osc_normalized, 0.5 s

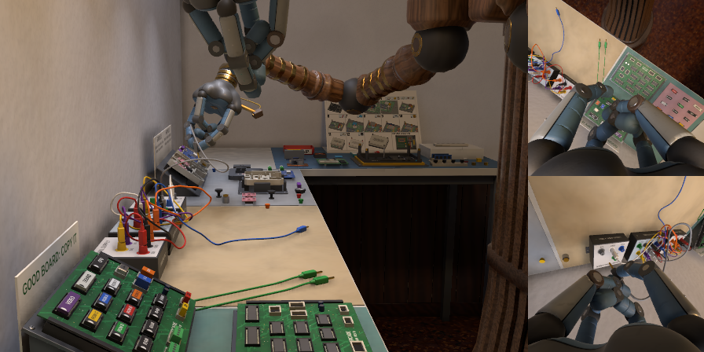R 650 -353 185, 38 45 -81, 52 62 59, 0, tips 0 20 148, 14 1 176, 0 -25 106, -13 1 175. L 543 364 364, -23 -30 -93, -95 26 15, 0, tips 0 -20 150, 20 0 179, 0 24 107, -20 0 179. Base. Camera 581 1174 383, -6 -98 -18, -100 6 0

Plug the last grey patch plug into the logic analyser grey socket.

[0.342, 0.069, -0.378, 0.248, -0.183, 0.238, 1.00, 0.000, 0.000, 0.000, 0.000, 0.000, 0.000, 0.000, 0.000, 0.000, 0.000, 0.000, 0.000, 0.003, 0.000, -0.001, 0.000, 0.000, 0.000, 1.00, 0.000, 0.003, -0.009, 0.000, 0.000, 0.000, 0.000, 0.000, 0.000, 0.000, 0.000, 0.000, 0.000, 0.000, 0.000]
